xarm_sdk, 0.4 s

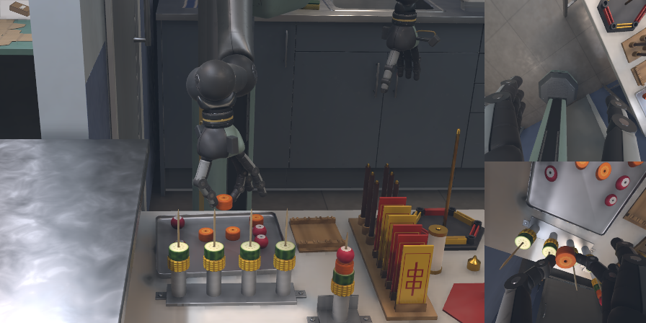R 425 -745 196, 13 -5 -99, 37 93 0, 28, tips 0 -23 145, 23 77 145, 0 23 146, -23 78 145. L 481 -62 280, 0 0 -100, 0 -100 0, 126, tips 0 76 145, 23 -74 147, 0 -74 147, -23 -74 147. Base. Camera 1195 -1807 855, -52 75 -41, 82 57 2
right.set_servo_cartesian([424.5, -744.8, 196.5, 180.0, 8.2, 158.3])
right.set_gripper_position(187)
right.move_thumb(0.0, -22.9, 145.0)
right.move_index(23.0, 77.4, 144.8)
right.move_middle(0.0, 22.6, 146.2)
right.move_ring(-23.0, 78.3, 145.0)
left.set_servo_cartesian([481.2, -61.8, 279.8, -180.0, 0.1, 0.0])
left.set_gripper_position(850)
left.move_thumb(0.0, 75.7, 144.9)
left.move_index(23.0, -74.1, 146.5)
left.move_middle(0.0, -74.1, 146.5)
left.move_ring(-23.0, -74.1, 146.5)
base.move(0.0, 0.0, 0.0)

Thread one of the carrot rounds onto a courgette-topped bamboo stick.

right.set_servo_cartesian([399.0, -823.1, 249.9, 180.1, 8.2, 158.3])
right.set_gripper_position(90)
right.move_thumb(0.0, -14.5, 142.7)
right.move_index(23.0, 77.5, 144.8)
right.move_middle(0.0, 10.1, 142.7)
right.move_ring(-23.0, 77.9, 145.1)
left.set_servo_cartesian([481.1, -61.6, 279.9, -180.0, 0.1, 0.0])
base.move(0.0, -0.1, 0.0)
